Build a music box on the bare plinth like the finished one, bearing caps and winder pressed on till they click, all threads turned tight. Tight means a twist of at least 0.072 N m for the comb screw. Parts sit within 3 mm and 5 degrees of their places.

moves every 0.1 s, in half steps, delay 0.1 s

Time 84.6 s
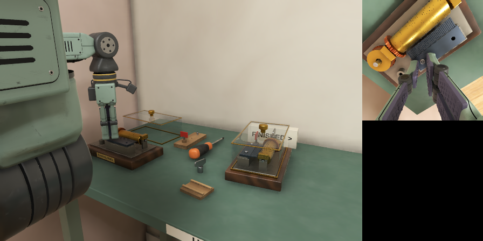C516 R447560435500600500545500411013e388501367

R503500497500378500500e498504500
R505500497500376500500e500500500
R507502498500378500500e499508504
R506500500500378500500e501500502
R506502500500380500500e501502502
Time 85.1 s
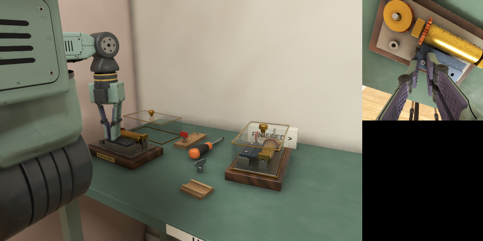C516 R448560435500600500600500491013e388501367

R506502501500378502500e503502505
R503502503500378500500
R503502505500394500487e501506504
R500502500500476500500e494532509
R499502498500568500500
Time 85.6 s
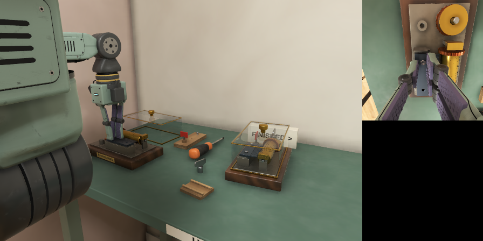C516 R449560435500600500553500585010e388504369

R495502497500614500500
R495500497500624500500
R494500499500624500500
R494500500500620500500
R494500500500622500500
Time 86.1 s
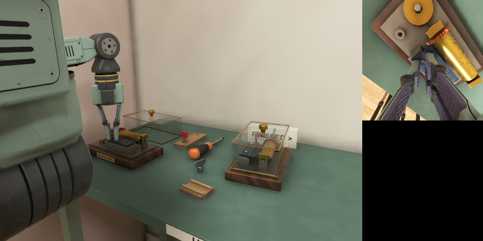C516 R448560435500600500600500499008e386512370

R493500502500622500500
R495500503500622500500e500498500
R497500505500622500500
R497500505500622500500
R499500506500624500500e505492503
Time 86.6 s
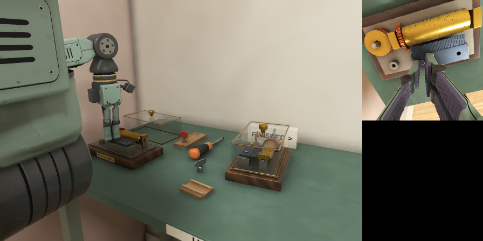C516 R447560435500600500542500409008e386515371

R500500506500622500500
R500500506500622500500
R503500505500620500500e502512507
R503500505500620500500e504486501
R505500503500624500500
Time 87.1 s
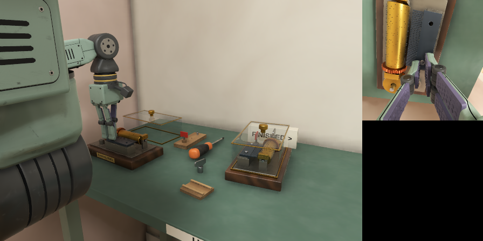C516 R447561437500600500446500416008e386515372

R505500503500622500500
R506500501500620500500e501504502
R506500500500612500500e501484496
R504500499500570500500
R502500500500530500500
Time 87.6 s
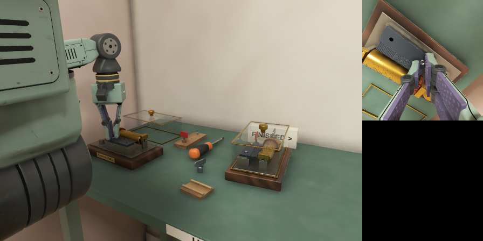C516 R448561437500600500400500509008e387514372

hold
hold
R500500500500500500510
hold
hold
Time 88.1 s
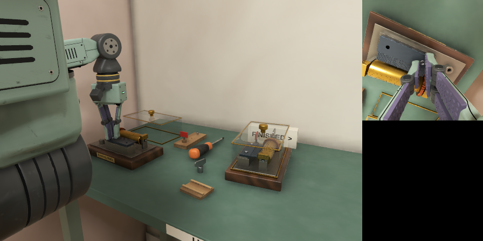C516 R448561437500600500402500522009e387513372

hold
R500498500500500500504
R500488500500498500500
R501476502502492499500
R513466507511476497500
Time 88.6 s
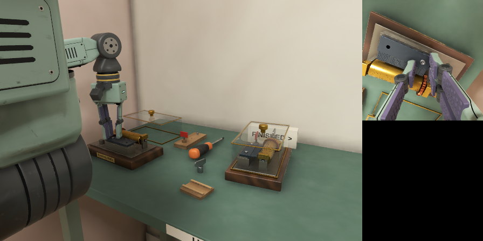C516 R448559437500600500402500521022e388512372

R525462515518456494500
R542466523521444491500
R550474529521438489500
R558482531518436486500
R560486532517436484500
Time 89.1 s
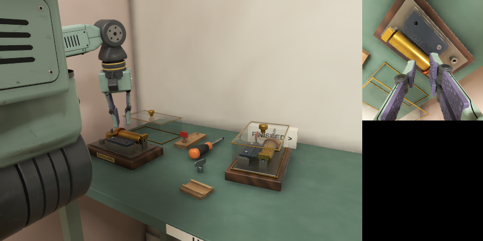C516 R458551443503598517403507476022e391506373

R560490534513436483500
R560494532511436482500
R562498532507436479500
R562500532505436479500
R561502534501436480500
